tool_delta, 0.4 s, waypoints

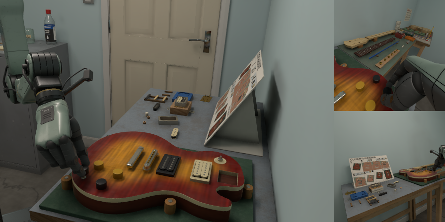R -182 406 601, 40 92 2, 1 1 -100, 9, tips 22 36 148, 21 75 151, 9 54 76, -14 51 68. Base. Camera 498, 2 39 92, 100 -5 0

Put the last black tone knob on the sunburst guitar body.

R495500509500500500491t500506499i501493498m500500500r500500500 B500500500
